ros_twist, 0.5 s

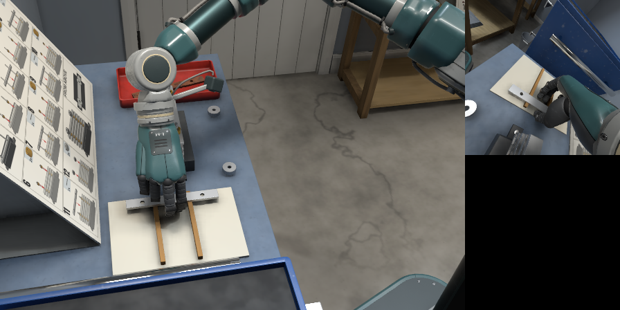R 523 -350 26, 0 1 -100, 39 92 1, 27, tips 15 26 124, 24 68 126, 6 68 125, -10 40 66, -21 39 60. Camera 825 211 782, -42 -56 -72, -82 57 5

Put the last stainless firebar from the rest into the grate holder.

twist: {linear: {x: 0.000, y: 0.000, z: 0.000}, angular: {x: 0.00, y: 0.00, z: 0.00}}
gripper: {position: 0.016}
thumb: {thumb_x: 0.000, thumb_y: 0.011, thumb_z: 0.000}
index: {index_x: 0.000, index_y: -0.015, index_z: 0.000}
middle: {middle_x: 0.000, middle_y: -0.010, middle_z: 0.000}
ring: {ring_x: 0.000, ring_y: 0.000, ring_z: 0.000}
little: {little_x: 0.000, little_y: 0.000, little_z: 0.000}
